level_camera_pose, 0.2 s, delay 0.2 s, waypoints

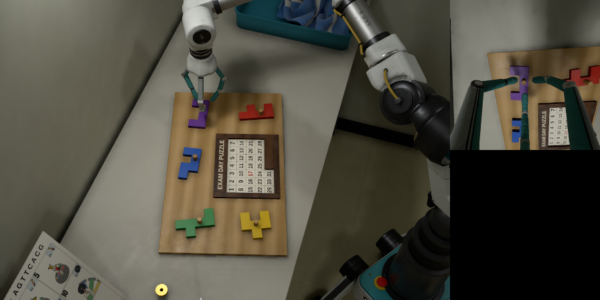R -80 1303 1087, 0 100 0, 82 0 -58, 39, tips 0 -26 200, 22 13 199, -22 13 199. Camera 2166, -1 82 57, 100 1 0
R480826522500600500582500442039t500500500i500500500m500500500

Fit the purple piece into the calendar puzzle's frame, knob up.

R479831521500600500582500442016t500513500i489494500m511494500
